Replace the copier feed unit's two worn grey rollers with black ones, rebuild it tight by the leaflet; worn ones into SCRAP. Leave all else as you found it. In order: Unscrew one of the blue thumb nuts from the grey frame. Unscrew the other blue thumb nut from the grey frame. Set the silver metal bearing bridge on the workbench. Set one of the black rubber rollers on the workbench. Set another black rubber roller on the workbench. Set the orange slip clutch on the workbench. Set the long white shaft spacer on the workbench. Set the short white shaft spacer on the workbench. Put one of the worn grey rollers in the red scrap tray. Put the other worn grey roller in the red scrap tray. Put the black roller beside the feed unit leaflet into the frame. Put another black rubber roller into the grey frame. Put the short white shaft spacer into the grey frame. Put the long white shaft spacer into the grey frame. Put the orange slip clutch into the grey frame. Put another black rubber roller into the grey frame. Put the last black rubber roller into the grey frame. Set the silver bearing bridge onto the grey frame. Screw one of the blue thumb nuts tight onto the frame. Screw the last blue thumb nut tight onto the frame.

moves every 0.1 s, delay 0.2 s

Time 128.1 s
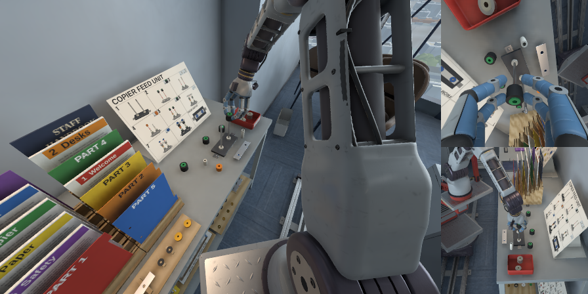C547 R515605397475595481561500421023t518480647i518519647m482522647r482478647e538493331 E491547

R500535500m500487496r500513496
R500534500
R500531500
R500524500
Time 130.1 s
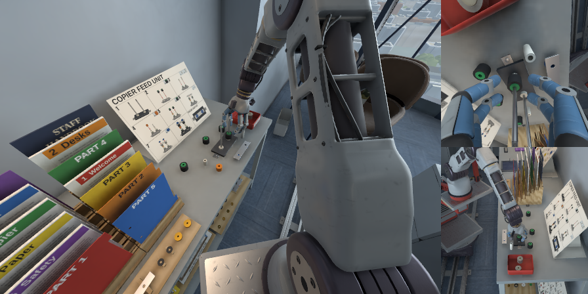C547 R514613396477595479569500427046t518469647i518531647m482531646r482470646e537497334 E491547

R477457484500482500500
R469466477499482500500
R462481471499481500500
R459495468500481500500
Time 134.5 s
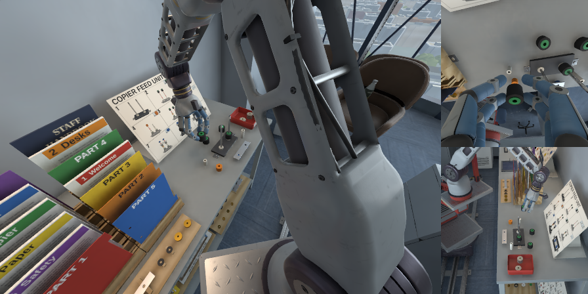C547 R484599370526595483554500584025t518480646i518520647m482522648r482478647e509487314 E491547

R531491518500477500500m500492497
R521503512501484500500r500508497
R510506506501491499500m500491497r500508498
Rm500491497r500509497
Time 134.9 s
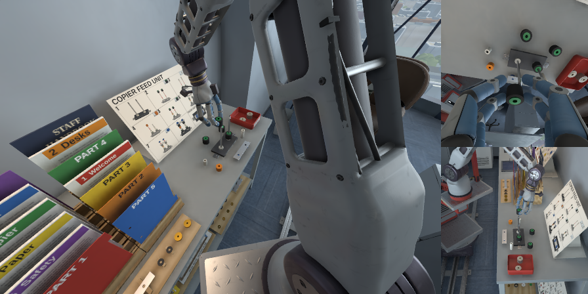C547 R497595378529595492523500597025t518480646i518520647m482522647r482478647e515483312 E491547

hold
Rr500510497
Rm500490497
R500501501r500510497
R499503501r500511497
R499506501m500489497
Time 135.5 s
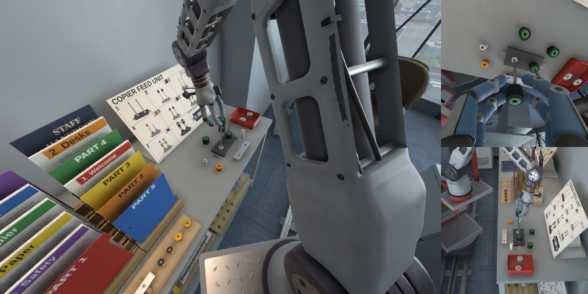C547 R498595379530595494521500598025t518480646i518520647m482522647r482478647e515483313 E491547

R500509500
R500517500m500489496r500512497
R500525500m500488496
R500531500
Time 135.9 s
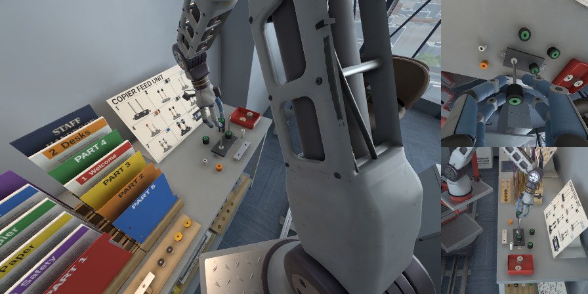C547 R498599379531595494521500598025t518480646i518520647m482522647r482478647e514485314 E491547

R500533500
R500535500m500487496r500513496
R500535500
R500534500
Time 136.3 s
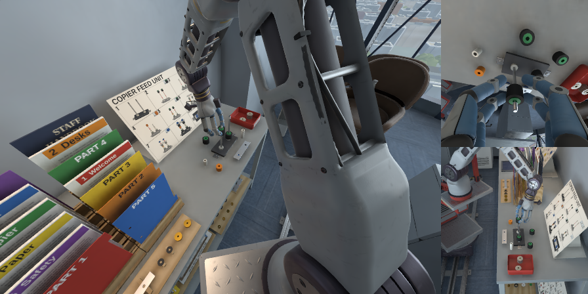C547 R498612379531595494521500598025t518480646i518520647m482522647r482478647e511491320 E491547

R500532500r500514496
R500524500m500486496
R500515500t500498500i500502500m500488496r500512496
R500507500t500494500i500506500m500492496r500508496
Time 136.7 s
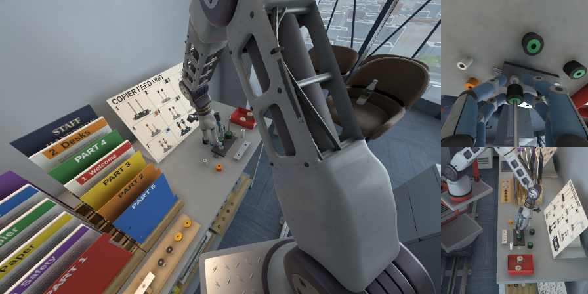C547 R498626379531595494521500598025t518480646i518520647m482522647r482478647e508498326 E491547

R500503500t500491500i500509500m500497497r500503497
R500501500t500491500i500509500m500500497r500500497
Rm500501498r500498498
Rm500502499r500497499
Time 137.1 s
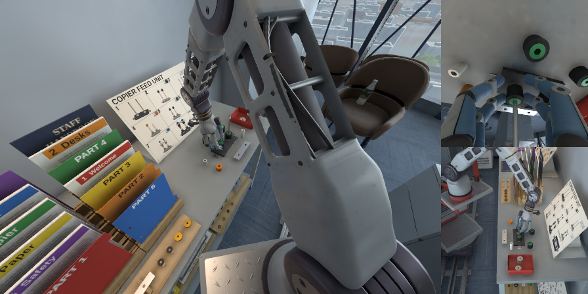C547 R498629379531595494521500598038t518473647i518526647m482522645r482478646e508499327 E491547

Rm500503500r500496500
Rm500505501r500494501
Rm500506502r500494502
R500498500m500505502
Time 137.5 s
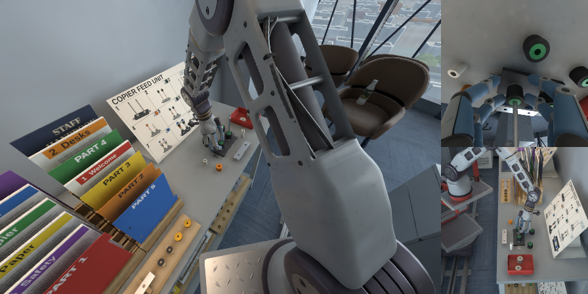C547 R498629379530595494521500598046t518469647i518531647m482526644r482474645e508499327 E491547

R500486500
R498472500500498501500t500502500i500498500m500499501r500501501
R490468499500487504500t500505500i500495500m500496500r500504500
R481475496500474508500m500495500r500505500
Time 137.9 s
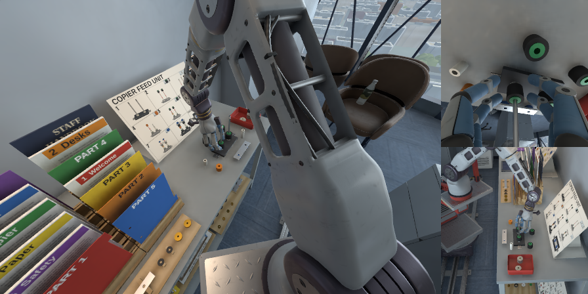C547 R498625379530595494520500598046t518469647i518531647m482530646r482470646e509495324 E491547

R474487484500465511500t500505500i500495500m500495500r500505500
R473498472498460512500t500502500i500499500m500499500r500502500
R483507462496457512500t500509498i500487497m500488497r500512497
R497513460495458511500t500501500i500499500m500499500r500501500
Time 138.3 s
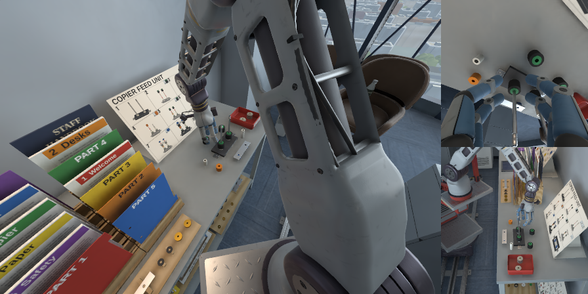C547 R489617375518598503480500598035t518474647i518526647m482525646r482474647e511486314 E491547

R507517470495466509500t500504499i500494499m500494499r500506499
R510519485495476506500t500498501i500504501m500503501r500497501
R508513494497487503500m500502501r500498501
Ri500503501
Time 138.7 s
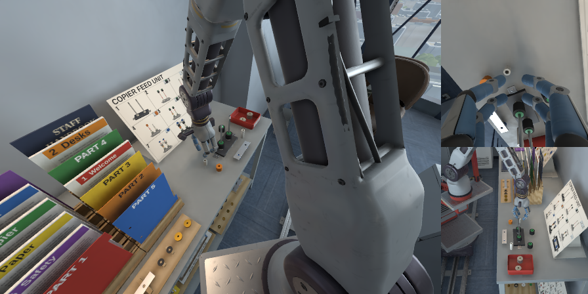C547 R487623361502600502432500573026t518478646i518520646m482521646r482479646e514483312 E491547

hold
hold
R500512500
R500522500t500501500i500498500m500498500r500502500
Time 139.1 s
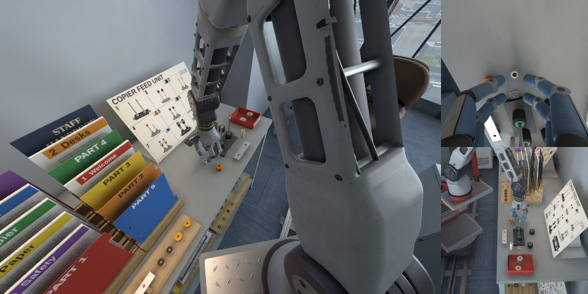C547 R489625360500600500427500568030t518477646i518523647m482523647r482477647e514484312 E491547

R500522500t500505500i500494500m500495500r500505500
R500514500t500508500i500491500m500491500
R500507500t500505500i500495500m500495500r500505500
R500502500t500505500i500494500m500495500r500505500
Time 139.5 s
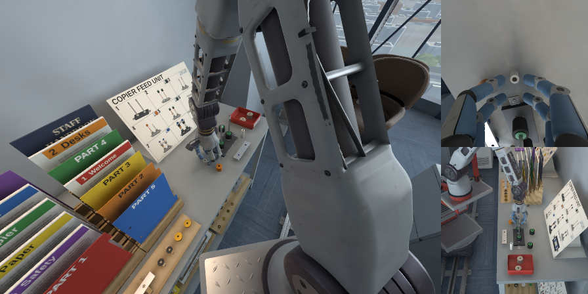C547 R489632360500600500427500568024t518480647i518520647m482520647r482480647e511488317 E491547

Rt500504500m500496500r500505500
Rt500503499i500494498m500495498r500505498
Rt500511495i500483492m500484493r500515493
Rt500517492i500474487m500476488r500523488
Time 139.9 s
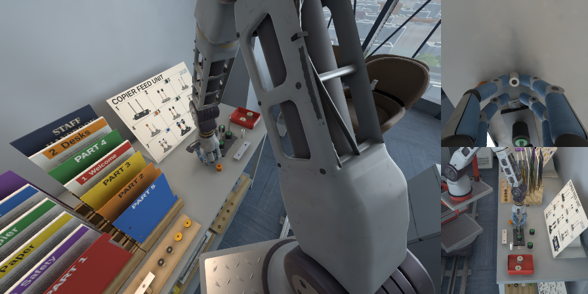C547 R489633360500600500427500568013t518486647i518515647m482514647r482485647e511489318 E491547

R500499500t500516493i500477489m500481491r500519491
R500495500t500516493i500477489m500485493
R500489500i500478490m500486493
R501476501t500515493i500479490m500487493r500513494
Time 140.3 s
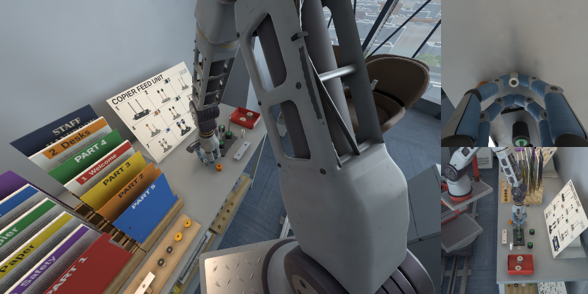C547 R489633360500600500427500568009t518487646i518512646m482505643r482494643e512488317 E491547

R502463502t500514494i500480491m500488494r500512495
R504454506t500513495i500481492m500489495r500511496
R507453509i500482492m500490495r500510495
R511453513499500500500t500512495i500483493m500491496r500510496
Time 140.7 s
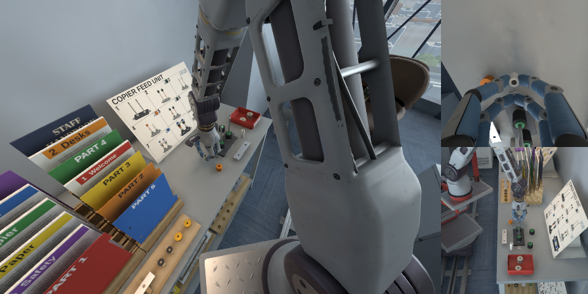C547 R489621361500600501427500568009t518487646i518512646m482505643r482494643e517481309 E491547

R514455517t500511495i500484493m500492496r500508496
R517459522t500509496i500487495m500494498r500505498
R520465526t500508496i500488495m500496498r500504498
R524474530t500507497i500489496r500503499
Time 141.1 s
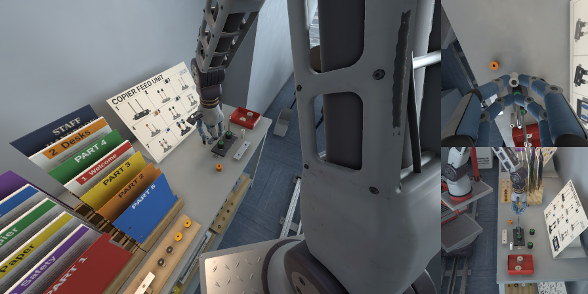C547 R495599368500600500427500568010t518487646i518513646m482505643r482493644e525475302 E491547

R525485531i500490496m500497498r500503499
R519500523t500508497i500489496m500496498r500504498
R510511513t500509497i500488496m500495498r500505498
R504510506t500509496i500487495
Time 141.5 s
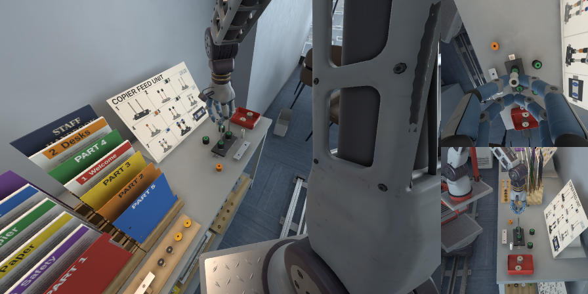C547 R504592379500600500427500568010t518487646i518513646m482506644r482493644e529476306 E491547

hold
Ri500488495
Rt500507497m500496498r500504498
R500501500
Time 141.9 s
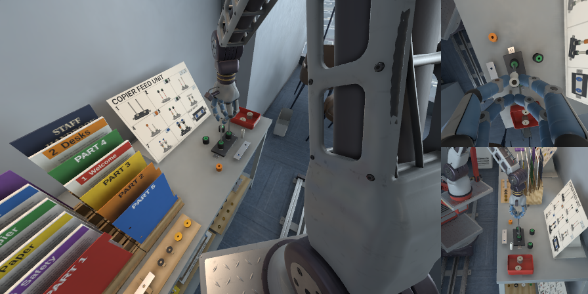C547 R506595382500600500427500568010t518487646i518513646m482506644r482493644e529477308 E491547

R499502500t500508497
R499504499m500495498r500505498
R500506499t500509497i500487495m500494498
R500510500
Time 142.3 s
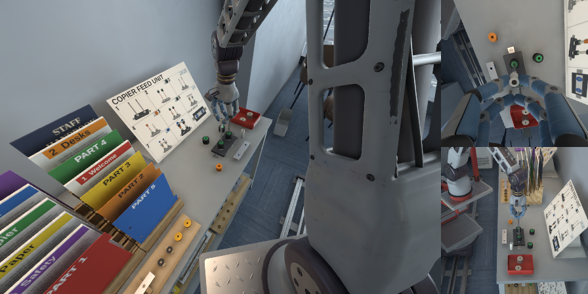C547 R506595381500600500427500568010t518487646i518513646m482506644r482493644e529477308 E491547

R500517500
R500525500t500508496i500489495m500496498r500504498
R500531500t500507497i500490496m500498499r500502499
R500534500t500506497i500492497m500499499r500501499
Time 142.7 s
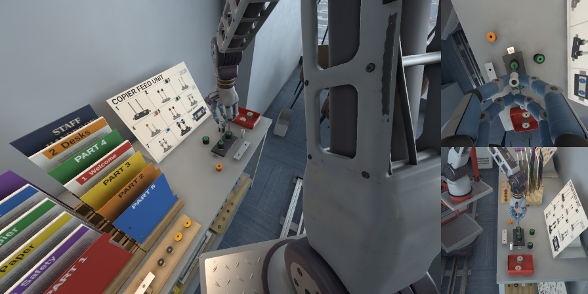C547 R506602381500600500427500568010t518487646i518513646m482505644r482493644e528479312 E491547

R500534500t500506498
R500532500t500507497i500490496m500497498r500503498
R500524500t500509497i500487495m500495498r500506498
R500515500t500507497i500490496r500505498
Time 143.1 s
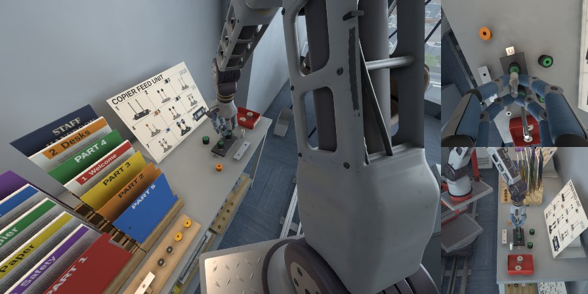C547 R506615381500600499427500568011t518487646i518513646m482506644r482492644e525485319 E491547

R500507500t500502499i500497499m500499500r500501500
R500504500t500499500i500501500m500501500r500499500
Rr500498500
Rt500499500i500501500m500501500
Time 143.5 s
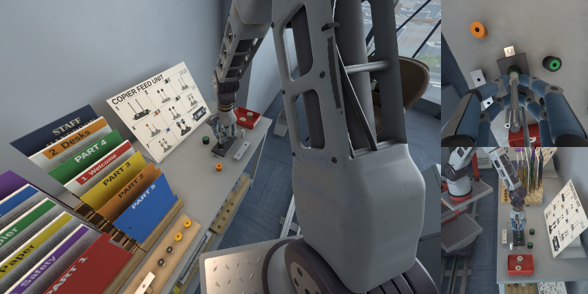C547 R506621381500600500427500568012t518486646i518514646m482506644r482492644e524487322 E491547

Rt500499500i500501500m500502500r500498500
Rt500497500i500503500m500504500r500497500
Rt500493500i500506500m500510501r500492501
Rt500493500i500507500m500513502r500489502
Rm500511502r500490502
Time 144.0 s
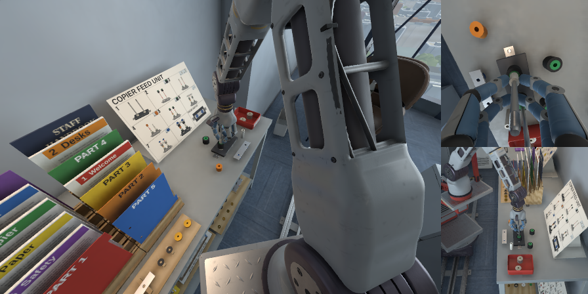C547 R506621381500600500427500568017t518484646i518516647m482509644r482489644e524487322 E491547

Rm500508502r500493502
Rt500499500
Ri500501500r500498501
hold
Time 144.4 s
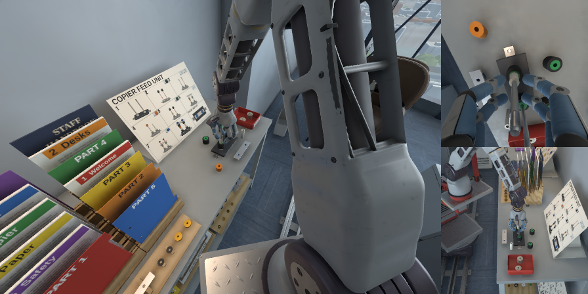C547 R506621381500600500427500568030t518477646i518523647m482522647r482478646e524487322 E491547

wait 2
R500489500
R500477500
R501464500
R503458502
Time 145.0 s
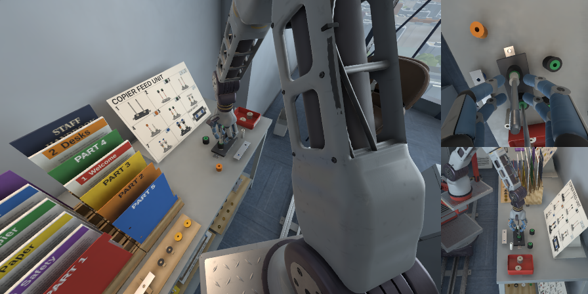C547 R506617381500600500427500568030t518477646i518523647m482522647r482478647e525485319 E491547

R507453505
R512454509
R521462517
R529475523
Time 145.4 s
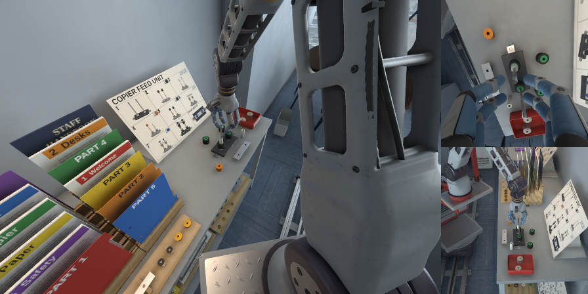C547 R509598384500600500427500568030t518477646i518523647m482522647r482478647e530478310 E491547

R534496527
R534514527
R531530525
R527537520
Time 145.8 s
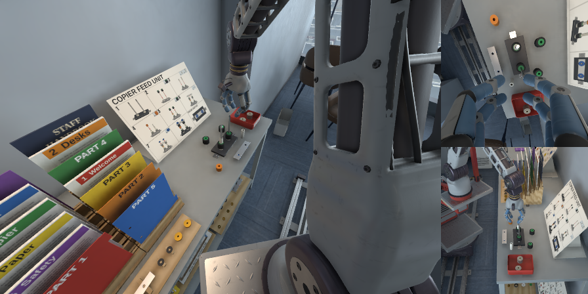C547 R520593393500600499427500568030t518477646i518523647m482522647r482478647e535481315 E491547

R520543516
R515544512
R509538507
R504528503
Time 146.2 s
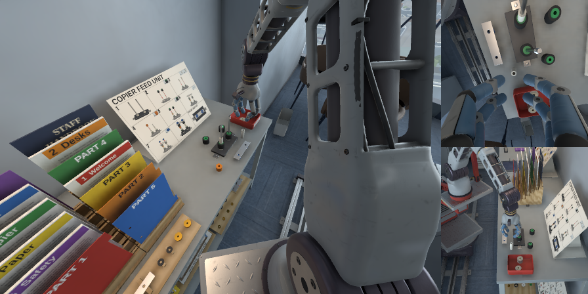C547 R530609401500600499427500568030t518477646i518523647m482522647r482478647e538490328 E491547

R500515500
R500505500
hold
hold
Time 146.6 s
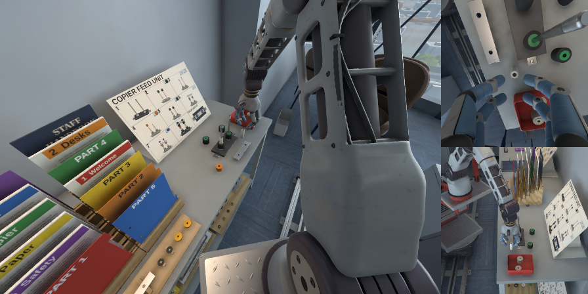C547 R532619402500600499427500568030t518477646i518523647m482522647r482478647e538494331 E491547

R499514501501496500500
R499527501500493500500t500501500i500498500m500498500r500502500
R499527500500494500500t500505500i500495500m500495500r500505500
R499517500500496500500t500508500i500491500
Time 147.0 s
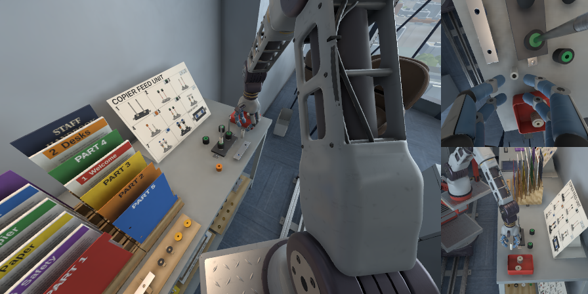C547 R532626402500600499423500563029t518478646i518522647m482522647r482478647e538497334 E491547

R500509500t500505500i500495500m500495500r500505500
Rt500505500i500495500m500495500r500505500
Rt500504500i500496500m500495500r500505500
Rt500504499i500493498m500494498r500506498
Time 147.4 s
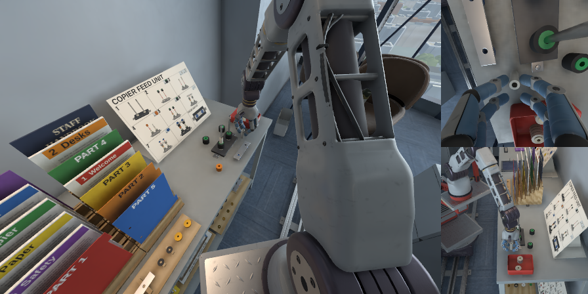C547 R532630402500600499421500562016t518484646i518516647m482516647r482483647e538499336 E491547

Rt500513495i500480492m500482492r500518492
Rt500520490i500471484m500473485r500527485
R499499500t500517492i500476488m500481490r500519490
R499495500t500516493i500478490m500486494r500514494
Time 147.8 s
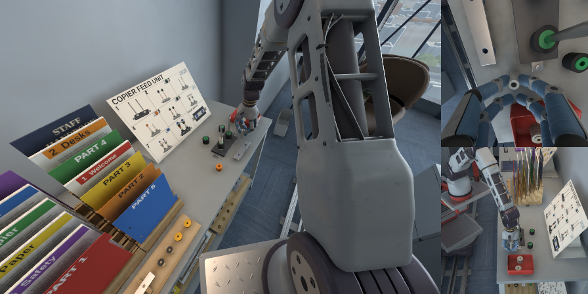C547 R532630402500600500421500562009t518487646i518512646m482506643r482494643e538499336 E491547

R500488500t500514494i500480491m500489495r500511495
R499474500t500513495i500481492m500490496r500510496
R496460499t500512495i500483492m500491496r500509496
R492451497t500510496i500485494m500493497r500507497
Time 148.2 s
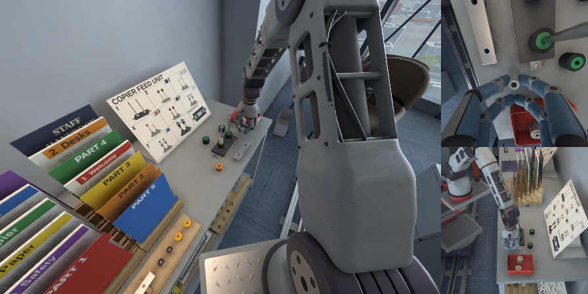C547 R531622402500600500421500562010t518487646i518512646m482506643r482494643e538496334 E491547

R488449496t500509496i500487495m500495498r500505498
R483449495t500508497i500488496m500497499r500503499
R479452494500500500500t500507497i500489496m500498499r500502499
R475458492i500490496m500499499r500502499
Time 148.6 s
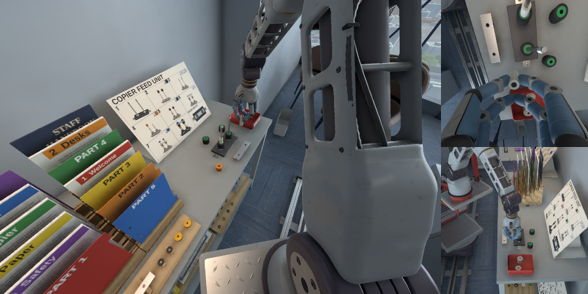C547 R525600400500600500421500562010t518487646i518513647m482506644r482494644e536486323 E491547

R474467492t500506498i500491497m500499500r500501500
R478486494t500505498i500492497
R486503496i500491497m500499500
R493508498i500492497r500501500
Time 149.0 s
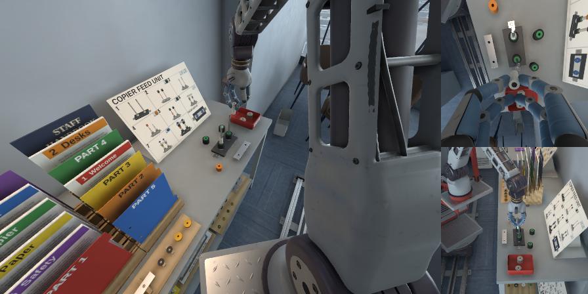C547 R516589398500600500421500562011t518487647i518513647m482507644r482493644e533481316 E491547

R498503499i500493497m500500499r500500499
Rt500505498m500501500r500499500
hold
Rt500507497i500491496m500498499r500502499
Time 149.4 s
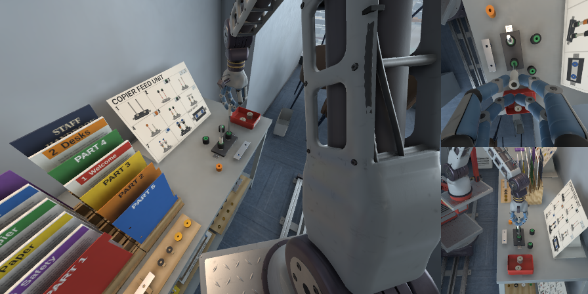C547 R515591397500600500421500562011t518487646i518513647m482508644r482492644e532482316 E491547

R500501500t500508497i500489496m500496498r500504498
R499503500m500495498
R499506500t500509496i500487495m500495498r500505498
R500509500
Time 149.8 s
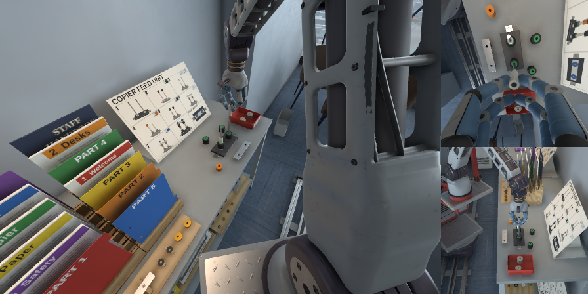C547 R515592397500600500421500562010t518487646i518513646m482507643r482493644e532482316 E491547

R500517500
R500525500t500508497
R500532500
R500534500
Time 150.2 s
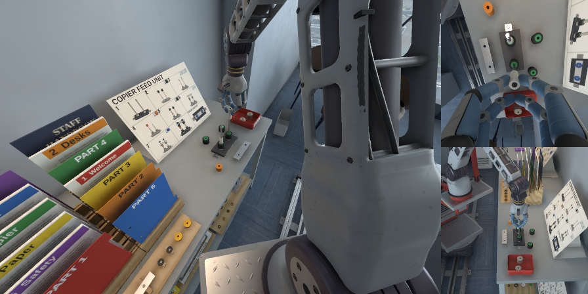C547 R514600397500600500421500562010t518487646i518513646m482506643r482494643e531484319 E491547

R500535500
R500532500
R500524501
R500514500t500506498i500491497m500497499r500503499
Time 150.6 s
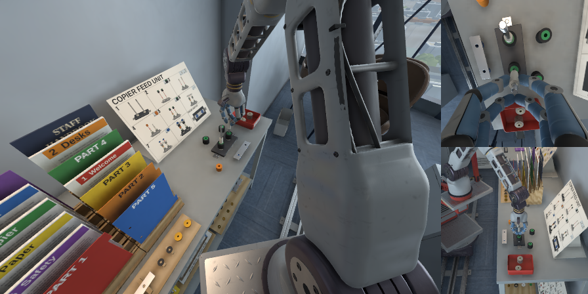C547 R514613397500600500421500562010t518487646i518513646m482506643r482494643e530490326 E491547

R500507500t500502499i500497499m500499500r500501500
R500504500t500499500i500501500m500501500r500499500
hold
Rt500499500i500501500m500501500r500499500
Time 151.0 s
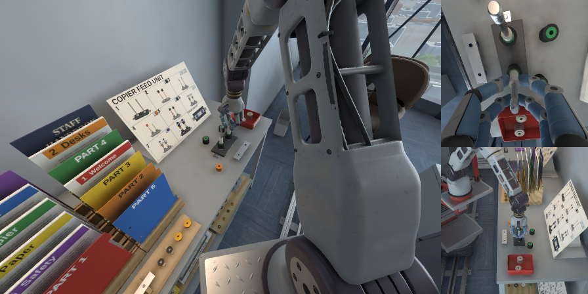C547 R514617397500600500421500562012t519486646i518514647m482507644r482493644e529492328 E491547

Rt500499500i500501500m500501500r500499500
Rt500497500i500503500m500503500r500497500
Rt500493500i500507500m500509501r500491501
Rt500493500i500507500m500512502r500488502
Rm500511502r500489502
Rm500508502r500492502
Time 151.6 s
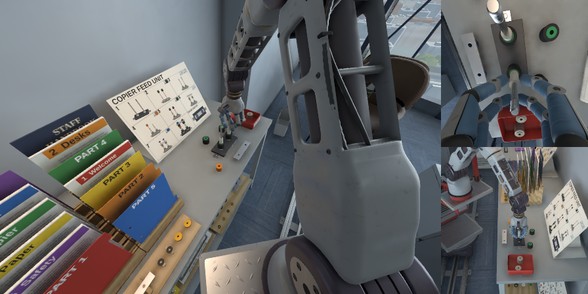C547 R514618397500600500421500562025t518479647i518520647m482515645r482485645e529492328 E491547

R500498500t500499500
R500486500
R500472499t500499500i500501500m500502500r500498500
R499460494500502500500t500495500i500505500m500505500r500495500
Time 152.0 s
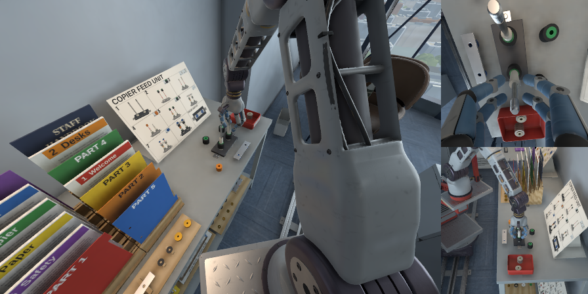C547 R514614397500600500421500562030t518477647i518523647m482522646r482478647e530491327 E491547

R497455486500504500500m500506500r500494500
R494458473500505500500
R490467461499505500500
R488480452499505500500
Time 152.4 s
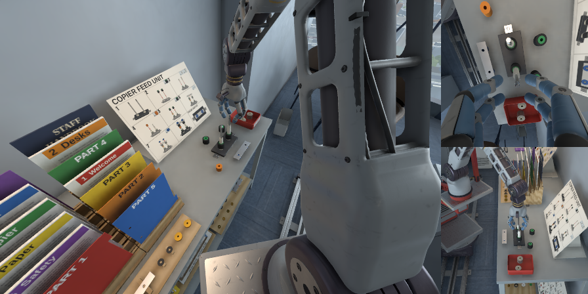C547 R513596389500600501425500566039t518473647i518527647m482528647r482472647e531481315 E491547

R487494448500505500500
R488510449500505500500
R488523453499506500500
R490535460499506500500
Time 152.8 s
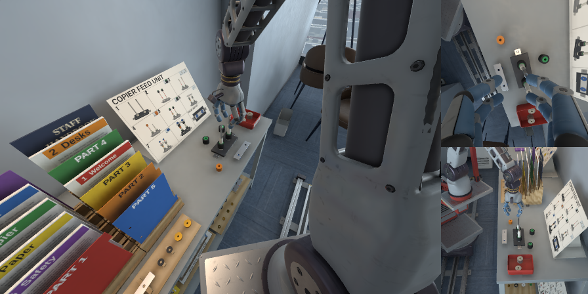C547 R507596367500600501430500571039t518472647i518527647m482528647r482472647e531472299 E491547

R492543467499505500500
R495549477499505500500
R497551485500505501500
R499544492500504501500
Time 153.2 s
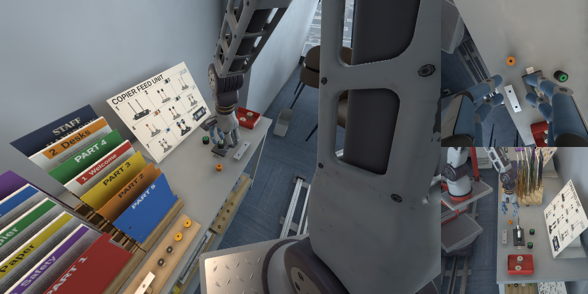C547 R504615355501600500436500577039t518472647i518527647m482528647r482472647e526474302 E491547

R499532495500503500500
R499517498500502500500
R500506500
hold
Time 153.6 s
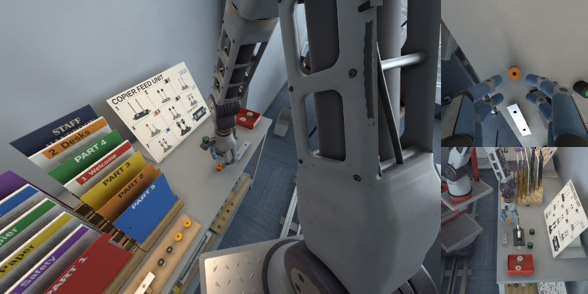C547 R504626353500600500439500579039t518472647i518527647m482528647r482472647e522480311 E491547

hold
R500511500
R500522500t500502500i500498500m500498500r500502500
R500522500t500505500i500494500m500495500r500505500
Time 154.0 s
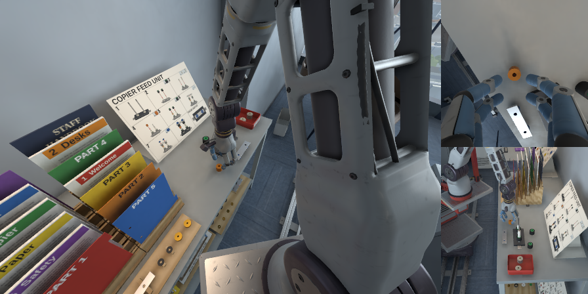C547 R504629353500600500439500579039t518472647i518527647m482528647r482472647e521481312 E491547

R500514500m500492500r500509500
R500507500t500505500i500494500m500495500r500505500
Rt500505500i500494500m500495500r500505500
Rt500505500m500495500r500504500
